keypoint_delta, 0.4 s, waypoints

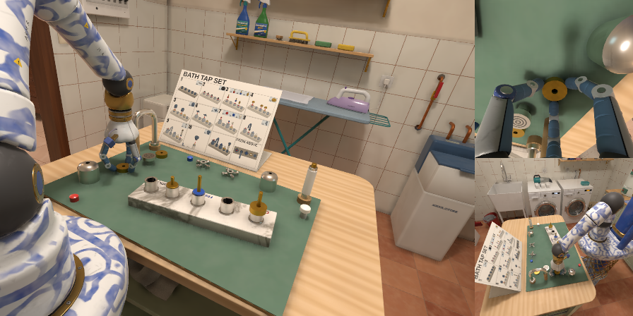R -293 415 707, 0 100 0, -89 0 46, 43, tips 0 -27 147, 26 15 147, -28 16 147. Base. Camera 440, 6 44 90, 99 -13 0

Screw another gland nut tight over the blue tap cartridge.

R500501501496500499504501495t500498500i501501500m507495500
